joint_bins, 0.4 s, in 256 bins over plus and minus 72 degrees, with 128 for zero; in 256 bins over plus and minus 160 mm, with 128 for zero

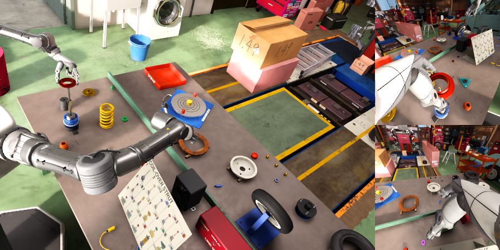R joints 42 124 -50 93 -74 43 -117, 527 -631 1238, 40 29 -87, 52 -85 -4, 104, tips 9 -10 133, 25 112 135, 7 113 135, -11 113 131. L joints 93 66 -81 113 124 -41 15, 566 64 1144, -39 -31 -87, -63 78 1, 54, tips 11 -3 134, 18 -97 136, 7 -48 68, -11 -47 60. Torso joints 761. Base. Camera -357 -916 2171, 70 21 -68, 46 -86 21

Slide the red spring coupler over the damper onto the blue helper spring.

128 128 128 128 128 128 128 255 128 128 128 128 128 128 128 128 128 128 128 128 121 125 121 129 120 138 125 95 128 128 128 128 128 128 128 128 128 128 128 128 127 128 128 128
